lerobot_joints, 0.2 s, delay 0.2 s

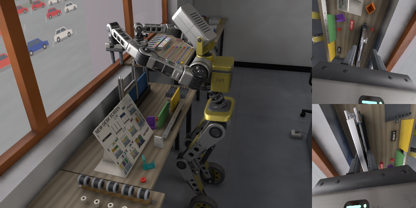R joints 111 31 -101 62 -74 98 -60, 554 -228 337, 0 0 -100, -100 -1 0, 19. L joints 114 11 -88 42 -78 112 -57, 553 132 430, -1 -1 -100, 100 0 -1, 42. Torso joints 376. Base. Camera -236 1588 1055, 31 -81 -50, -94 -33 -4
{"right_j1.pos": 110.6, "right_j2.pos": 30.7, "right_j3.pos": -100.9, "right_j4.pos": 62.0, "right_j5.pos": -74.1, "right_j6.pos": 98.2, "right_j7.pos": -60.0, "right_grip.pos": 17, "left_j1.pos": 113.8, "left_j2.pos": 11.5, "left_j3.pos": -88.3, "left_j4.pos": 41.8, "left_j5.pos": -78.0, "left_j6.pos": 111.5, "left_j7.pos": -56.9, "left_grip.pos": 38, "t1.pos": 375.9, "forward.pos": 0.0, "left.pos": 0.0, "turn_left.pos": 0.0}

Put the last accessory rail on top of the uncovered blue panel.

{"right_j1.pos": 108.8, "right_j2.pos": 31.8, "right_j3.pos": -101.2, "right_j4.pos": 64.0, "right_j5.pos": -74.9, "right_j6.pos": 96.0, "right_j7.pos": -59.2, "right_grip.pos": 0, "left_j1.pos": 113.8, "left_j2.pos": 11.5, "left_j3.pos": -88.2, "left_j4.pos": 41.9, "left_j5.pos": -78.0, "left_j6.pos": 111.5, "left_j7.pos": -56.9, "left_grip.pos": 38, "t1.pos": 375.9, "forward.pos": -0.1, "left.pos": 0.0, "turn_left.pos": 0.0}
